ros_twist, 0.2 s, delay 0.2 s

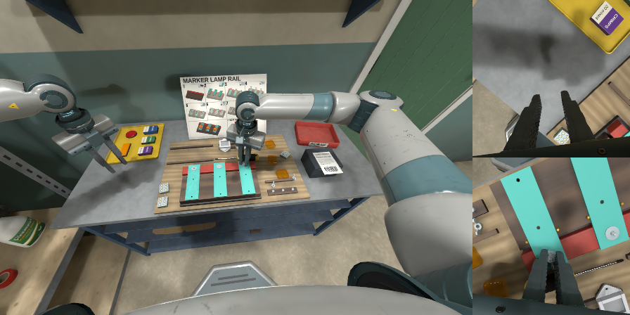R 544 -86 70, 0 0 -100, 51 86 0, 12. L 517 368 148, 0 0 -100, 78 -62 0, 33. Base. Camera 133 -7 581, 65 -7 -76, -11 -99 0

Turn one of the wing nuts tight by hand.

right_twist: {linear: {x: 0.002, y: 0.001, z: -0.001}, angular: {x: 0.01, y: 0.00, z: -2.13}}
right_gripper: {position: 0.009}
left_twist: {linear: {x: 0.000, y: 0.000, z: 0.000}, angular: {x: 0.00, y: 0.00, z: 0.00}}
left_gripper: {position: 0.033}
cmd_vel: {linear: {x: 0.000, y: 0.000}, angular: {z: 0.00}}
